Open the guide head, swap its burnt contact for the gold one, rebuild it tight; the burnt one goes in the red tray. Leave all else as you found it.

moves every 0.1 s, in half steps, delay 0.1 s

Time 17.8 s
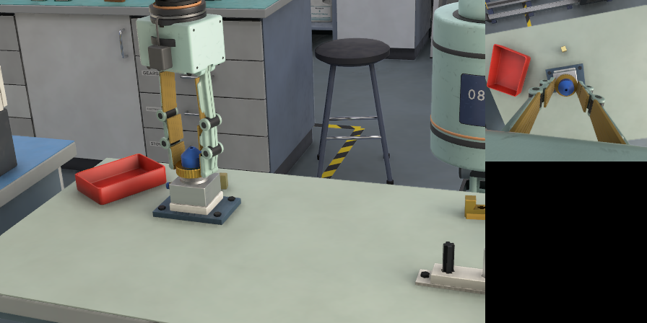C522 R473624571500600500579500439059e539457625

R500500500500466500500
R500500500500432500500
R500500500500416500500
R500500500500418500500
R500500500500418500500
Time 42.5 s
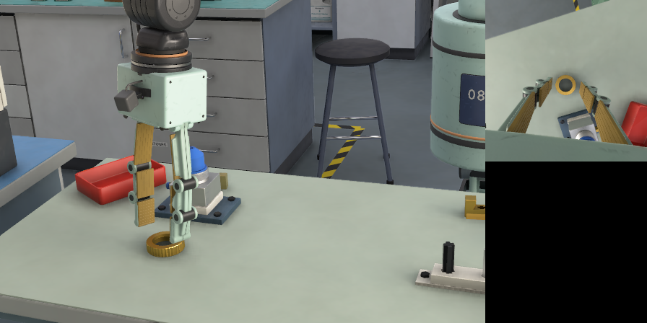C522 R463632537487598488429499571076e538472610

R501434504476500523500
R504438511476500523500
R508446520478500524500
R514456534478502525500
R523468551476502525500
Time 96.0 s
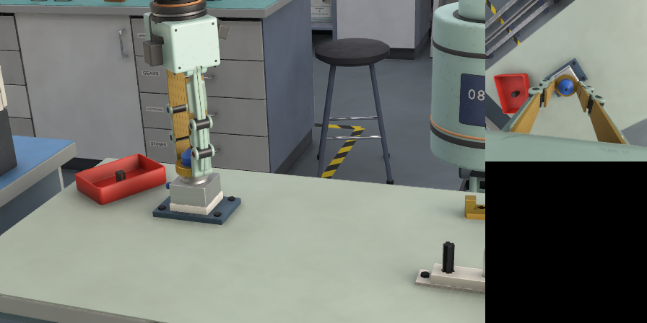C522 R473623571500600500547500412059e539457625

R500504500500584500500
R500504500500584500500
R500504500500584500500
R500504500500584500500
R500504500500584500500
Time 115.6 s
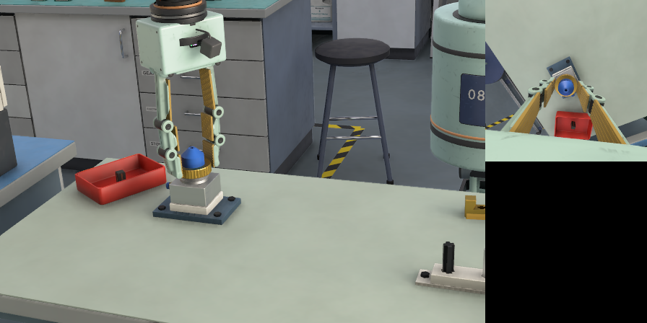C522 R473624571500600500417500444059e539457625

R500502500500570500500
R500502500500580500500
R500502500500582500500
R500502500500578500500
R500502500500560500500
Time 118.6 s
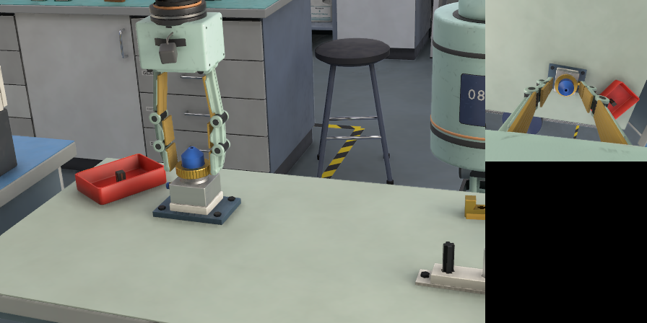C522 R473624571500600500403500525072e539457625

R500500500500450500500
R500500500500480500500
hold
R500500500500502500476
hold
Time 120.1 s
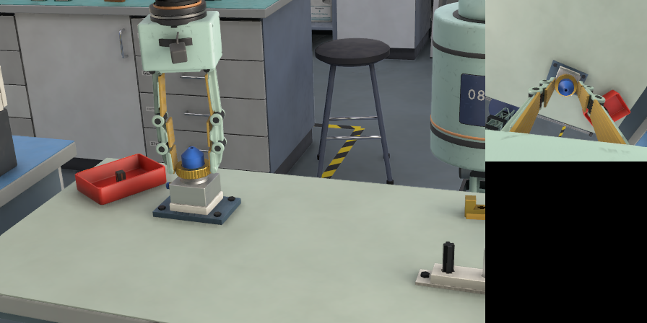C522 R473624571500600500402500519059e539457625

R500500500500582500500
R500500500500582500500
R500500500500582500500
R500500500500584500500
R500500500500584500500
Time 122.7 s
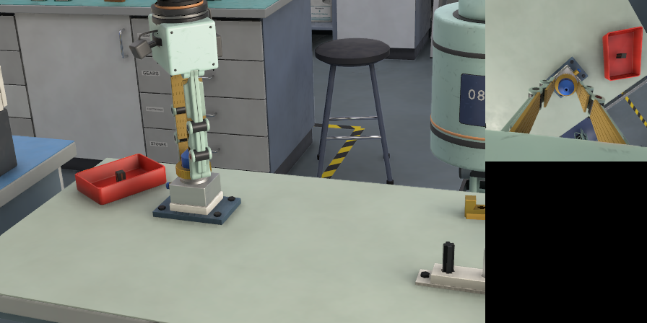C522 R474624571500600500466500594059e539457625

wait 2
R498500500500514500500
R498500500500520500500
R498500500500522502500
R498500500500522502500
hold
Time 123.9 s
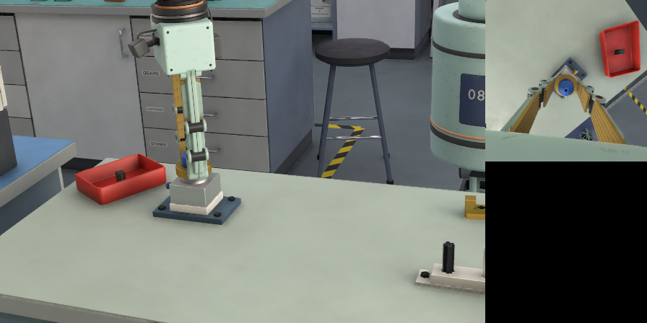C522 R473624571499600500474500597068e539457625

hold
R500500500500504500500
R500498500
R500486500
R500470500
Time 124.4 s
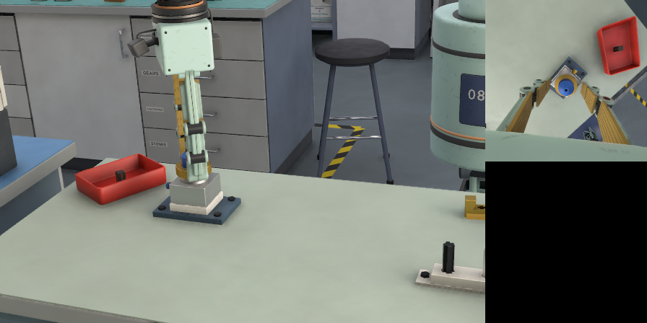C522 R473623571499600500478500598084e539456625

R500442500
R503424503497498503500
R510424509490492514500
R515440514482486523500
R519460517479484526500
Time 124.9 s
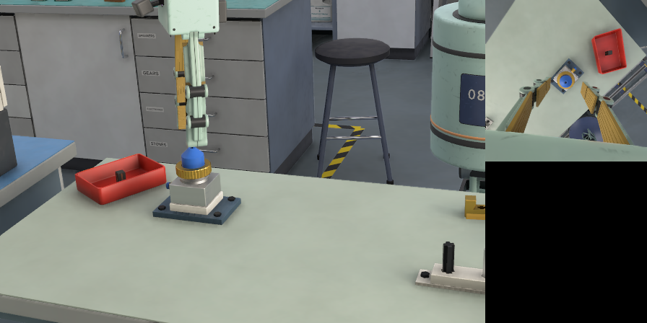C522 R475607573490599493473504596084e550442633

R518472519481486528500
R519482517481486528500
R519486515483486529506
R515490514487490522500
R513494505490492514500
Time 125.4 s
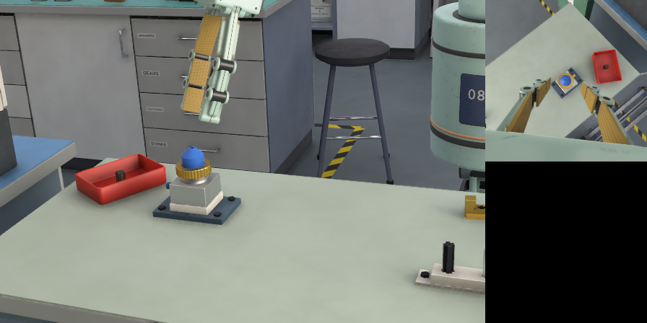C522 R479602577469592476460511591086e559430642

R507496504493494511500
R506496508495494511500
R506496510495494511500
R510496511494494515500
R514492511491492522500
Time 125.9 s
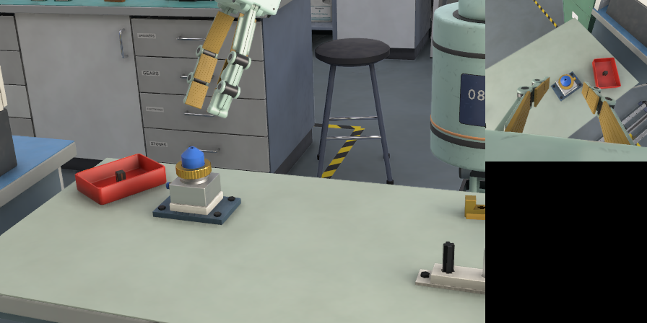C522 R482600579459585467452511587090e563427645

R519488515487488528500
R519488517485488529500
R521490515487488530500
R519490517487490530500
R517490514490490526500
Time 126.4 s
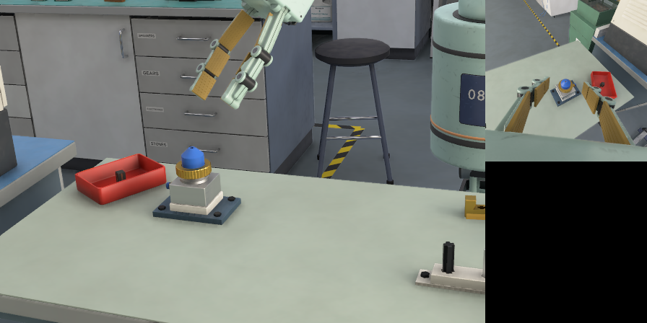C522 R487597582445570454442507581090e563426645

R513494513491492522500
R510496509494494517500
R507498506495498511500
hold
hold
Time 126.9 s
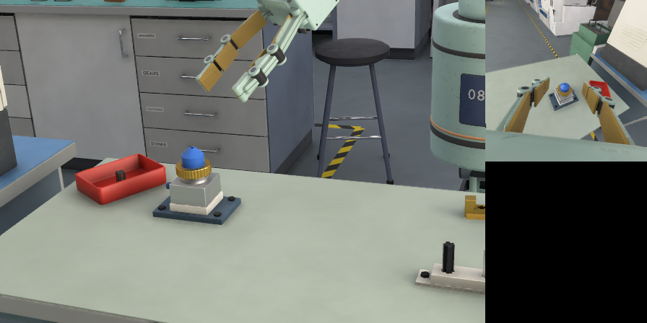C522 R490595585437557447437503578090e558431642

hold
hold
hold
hold
hold
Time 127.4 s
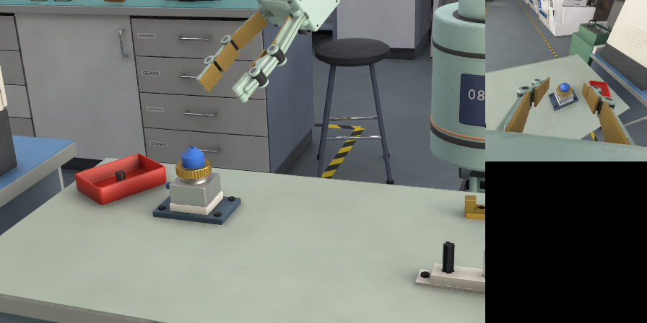C522 R490596585437557447437503578090e558431642

hold
hold
hold
hold
hold
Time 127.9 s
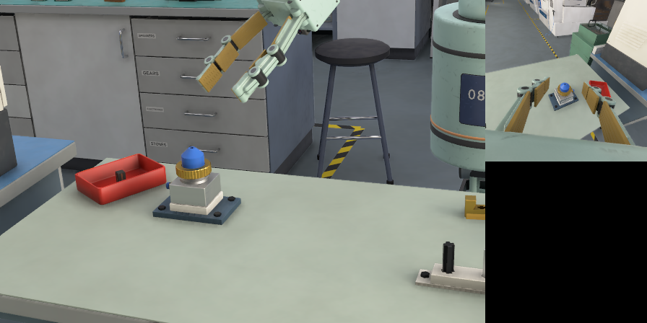C522 R490596585437557447437503578090e558431642

done
